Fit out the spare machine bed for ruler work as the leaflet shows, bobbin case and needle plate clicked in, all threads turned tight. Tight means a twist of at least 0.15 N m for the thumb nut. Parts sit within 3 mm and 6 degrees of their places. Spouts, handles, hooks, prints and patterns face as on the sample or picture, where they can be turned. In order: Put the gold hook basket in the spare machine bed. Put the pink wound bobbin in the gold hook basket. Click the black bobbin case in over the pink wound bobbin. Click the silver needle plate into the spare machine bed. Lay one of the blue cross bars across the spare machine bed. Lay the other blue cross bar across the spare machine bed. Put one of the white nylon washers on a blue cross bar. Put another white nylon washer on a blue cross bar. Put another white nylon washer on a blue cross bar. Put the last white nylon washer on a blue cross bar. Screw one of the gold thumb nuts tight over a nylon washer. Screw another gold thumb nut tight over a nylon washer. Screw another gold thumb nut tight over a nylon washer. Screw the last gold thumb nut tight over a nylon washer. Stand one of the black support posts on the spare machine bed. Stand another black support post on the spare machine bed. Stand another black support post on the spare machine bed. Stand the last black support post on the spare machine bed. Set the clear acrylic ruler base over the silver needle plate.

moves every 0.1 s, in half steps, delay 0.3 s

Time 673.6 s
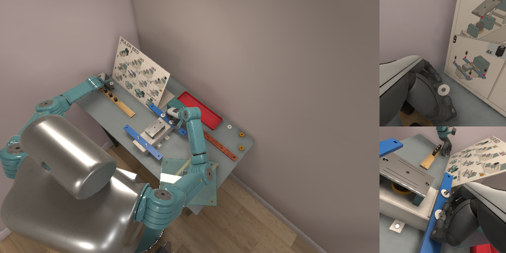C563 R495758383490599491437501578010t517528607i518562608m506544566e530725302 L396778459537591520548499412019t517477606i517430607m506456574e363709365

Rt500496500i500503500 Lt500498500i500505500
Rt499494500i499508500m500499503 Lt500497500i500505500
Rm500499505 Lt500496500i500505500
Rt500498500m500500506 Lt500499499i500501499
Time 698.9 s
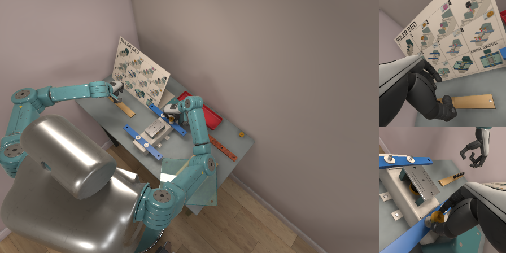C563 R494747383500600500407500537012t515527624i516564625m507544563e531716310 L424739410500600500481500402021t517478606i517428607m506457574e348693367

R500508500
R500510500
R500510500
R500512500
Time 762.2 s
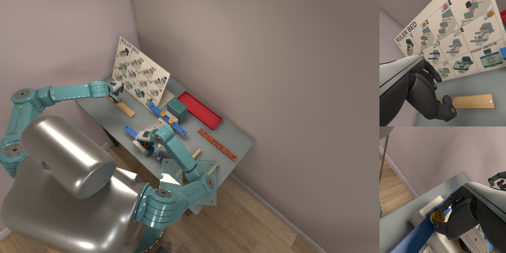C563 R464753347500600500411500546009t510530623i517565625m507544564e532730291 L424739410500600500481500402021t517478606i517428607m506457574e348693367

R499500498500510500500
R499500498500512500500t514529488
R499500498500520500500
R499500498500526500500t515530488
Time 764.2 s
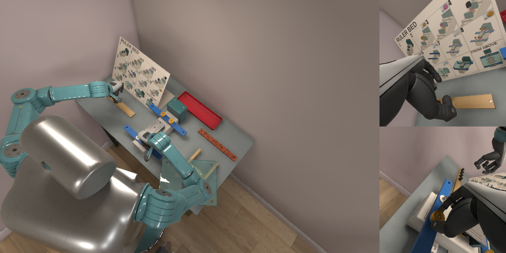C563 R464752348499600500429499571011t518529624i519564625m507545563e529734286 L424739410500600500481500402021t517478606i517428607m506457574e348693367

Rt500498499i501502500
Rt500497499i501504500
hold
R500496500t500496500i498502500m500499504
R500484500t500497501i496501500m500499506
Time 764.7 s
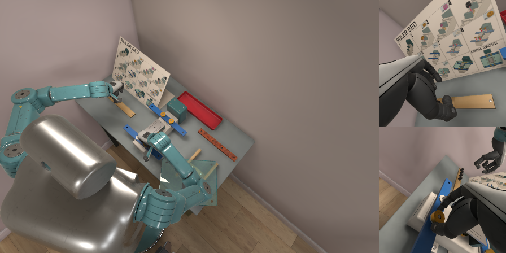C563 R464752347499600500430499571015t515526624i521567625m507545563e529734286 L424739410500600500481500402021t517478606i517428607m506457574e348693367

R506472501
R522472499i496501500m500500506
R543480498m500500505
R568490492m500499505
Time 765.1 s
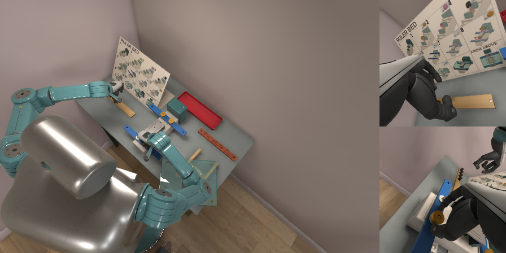C563 R464750347499600500430499571020t515522624i518571625m507544567e530733287 L424739410500600500481500402021t517478606i517428607m506457574e348693367

R588498485498502501500
R597504476495512504500
R595508467493524508500
R592510460493536510500
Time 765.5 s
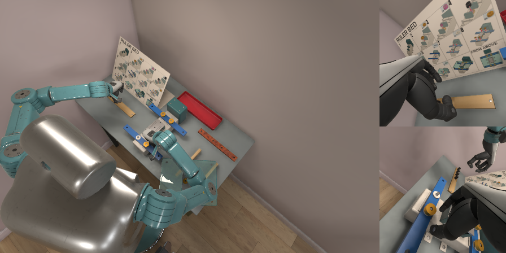C563 R473747347499600500430499571021t515521624i515571625m507544572e536730284 L424739410500600500481500402021t517478606i517428607m506457574e348693367

R587514453491544512500e538458390
R581518445491546514500e531448383
R577520439492544516500e527430381
R564520438493542515500e522418392
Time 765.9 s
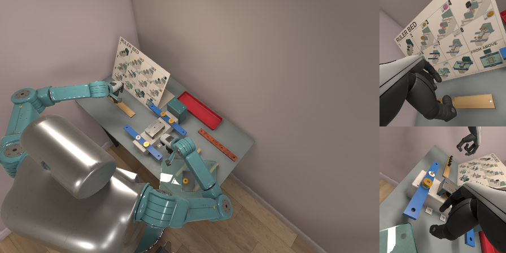C563 R493748340494600497442499581021t515521624i515571625m507543574e548722266 L424739410500600500481500402021t517478606i517428607m506457574e348693367

R551520441495536514500e493448403
R545524437495536514500e448500392
R547530426496542515500e413520378
R543536419496544515500
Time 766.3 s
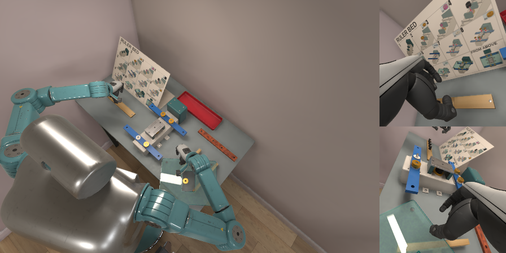C563 R508752328481598495471499596021t515521624i515571625m507543574e554708241 L425739410500600500481500402021t517478606i517428607m506457574e348693367

R533538424498540514500
R522538439498532511500
R512536459499526508500
R506528478499516506500
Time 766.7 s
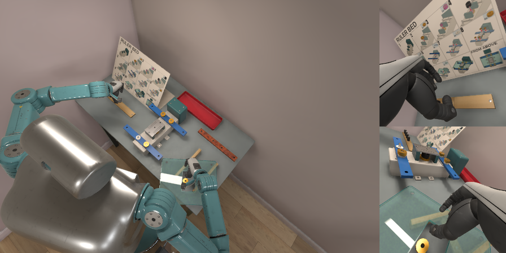C563 R517757314469595501500499600021t515521624i515571625m507543574e539708218 L424739410500600500481500402021t517478606i517428607m506457574e348693367

hold
R500504500500502500500
R500500500
hold
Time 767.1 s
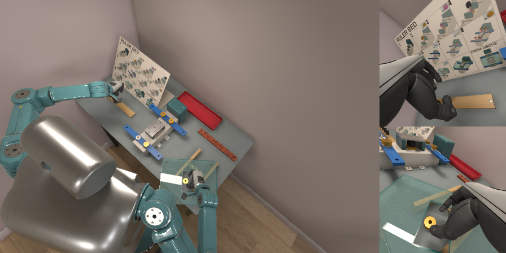C563 R520764305463593507519500598021t515521624i515571625m507543574e526708207 L424739410500600500481500402021t517478606i517428607m506457574e348693367

R498502501
R492520503500502500500
R486538505500504500500
R485540503500504500500
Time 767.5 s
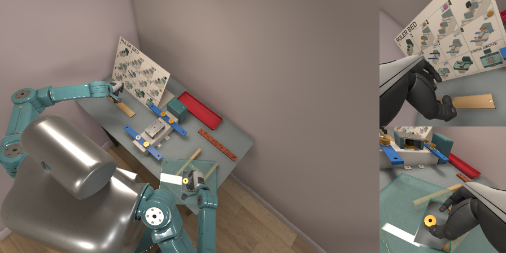C563 R520764305463593507520500598021t515521624i515571625m507543574e526708207 L424739410500600500481500402021t517478606i517428607m506457574e348693367

R488530504
R492518503
hold
hold
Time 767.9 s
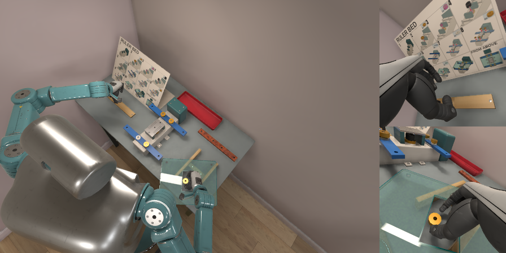C563 R518770305463593508522500598021t515521624i515571625m507543574e523712208 L424739410500600500481500402021t517478606i517428607m506457574e348693367

hold
Rt500505500i500496500
hold
Ri500496500
Rt500504500i500496500
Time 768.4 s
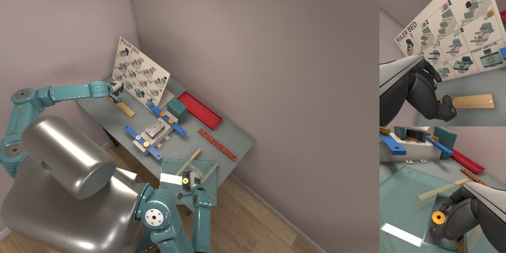C563 R517773306464593508522500598019t515522624i515571625m507543574e522713208 L424739410500600500481500402021t517478606i517428607m506457574e348693367

Rt500504500i500496500
Rt501500500i500499500
Rt500505499i500495499m500500499
Rt500510497i501490497m500500497
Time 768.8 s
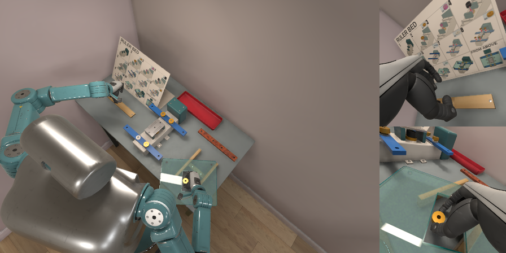C563 R517773306464593508522500598013t515526624i515567625m507543574e522713208 L424739410500600500481500402021t517478606i517428607m506457574e348693367

Rt501513496i502488496
Rt501512497m500500497
R504492499t501513497i502488497m500500497
R510476497m500500497
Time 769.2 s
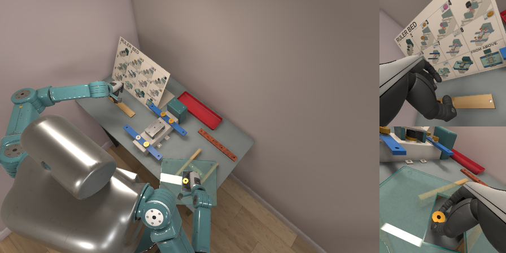C563 R517773306464593508522500598011t515528624i515565625m507543571e522713208 L424739410500600500481500402021t517478606i517428607m506457574e348693367

R515462497m500500497
R518452497
R514452505500496500500m500500497
R505458521500488500500
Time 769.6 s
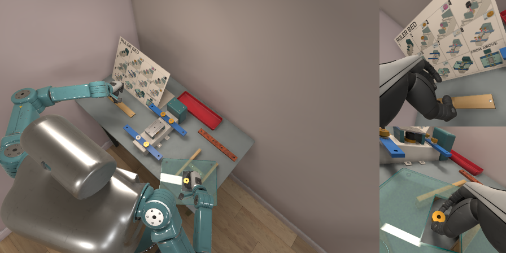C563 R518769305464593508522500598011t515528624i516566625m507543568e523712208 L424739410500600500481500402021t517478606i517428607m506457574e348693367

R491460546501476502500m500500497
R475458571501464502500
R463458582500460500500
R458462575500464500500m500501499
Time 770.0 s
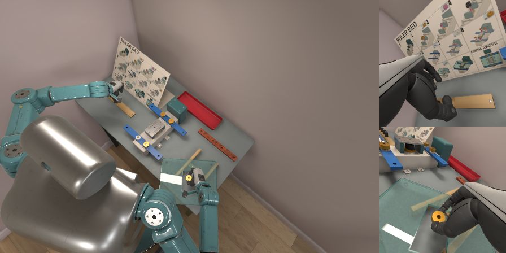C563 R520760308463593506516500599011t515528624i516566625m507543565e529708208 L424739410500600500481500402021t517478606i517428607m506457574e348693367

R457468566500466500500e576478608
R455472560500468500500e553492603
R455474558500470500500e515534595
R451474558501468502500e484572593
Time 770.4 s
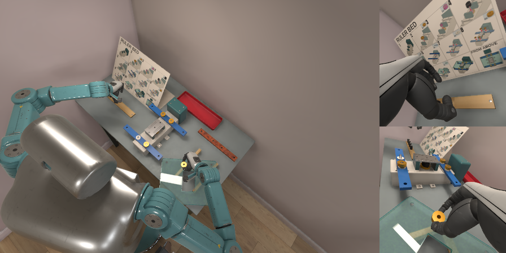C563 R512752323463593496489500599011t515528624i516566625m507544563e549707228 L424739410500600500481500402021t517478606i517428607m506457574e348693367

R436472562502464503500e472578615
R424468568501458502500e468562635
R414468568502454499500e463544646
R408468565503454500500e454528643
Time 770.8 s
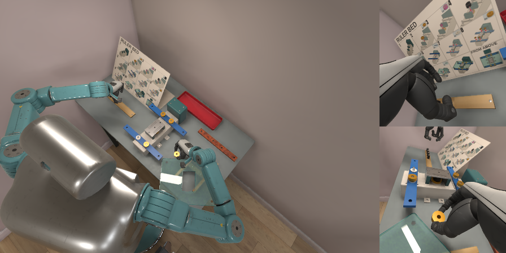C563 R502746335465593487466501594011t515528624i516566625m507544563e553712250 L425739410500600500481500402021t517478606i517428607m506457574e348693367

R403474557501456502500
R401480550501456502500
R396488544502454499500
R396496537502456499500
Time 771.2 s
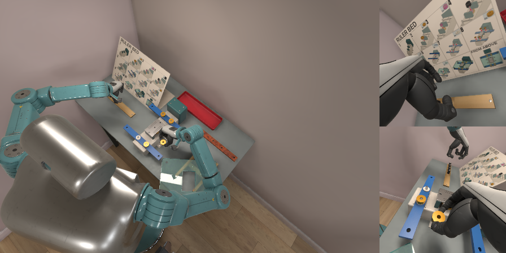C563 R482740350471592475434500575011t515528624i516566625m507544563e542723286 L424739410500600500481500402021t517478606i517428607m506457574e348693367

R403512527501460502500
R416528517501464502500
R444538509501472502500
R472538506501482502500
